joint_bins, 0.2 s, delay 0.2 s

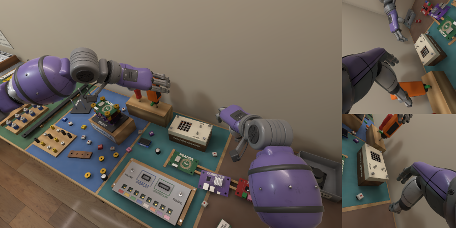R joints 57 34 -29 93 56 -56 -33, 604 -155 116, 35 1 -94, 58 79 22, 68, tips 15 5 124, 24 88 126, 6 88 126, -10 40 66. L joints 80 49 -57 109 58 -49 -34, 584 122 215, 63 9 -77, -23 97 -7, 96, tips 15 13 123, 21 -106 124, 4 -106 125, -13 -106 122. Torso joints 456. Base. Camera 182 -197 630, 58 36 -74, 45 -89 -7

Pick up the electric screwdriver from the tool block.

128 128 128 128 128 128 128 182 128 128 128 128 128 128 128 128 128 128 128 128 130 133 129 120 156 129 86 255 128 128 128 128 128 128 128 128 128 128 128 128 128 128 128 128
